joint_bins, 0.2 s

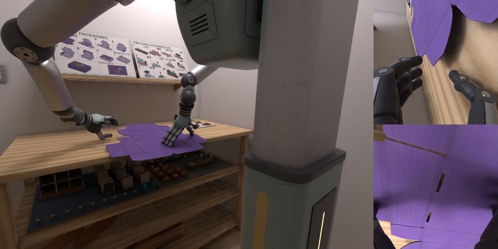R joints 85 24 -124 103 -50 -25 58, 494 -105 804, 24 4 -97, -29 96 -3, 126, tips 0 -101 126, 23 103 128, 0 102 129, -23 101 130. L joints 63 41 -104 59 7 31 71, 714 183 861, 49 -76 -42, -24 35 -91, 45, tips 0 32 145, 23 -31 147, 0 -31 147, -23 -31 147. Torso joints 798. Base. Camera -278 398 1059, 80 -57 -18, -58 -82 1

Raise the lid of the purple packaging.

128 125 128 130 123 121 134 255 128 128 128 128 127 129 128 128 128 128 128 128 127 124 128 123 128 129 126 92 128 128 128 128 128 128 128 128 128 128 128 128 128 128 128 128
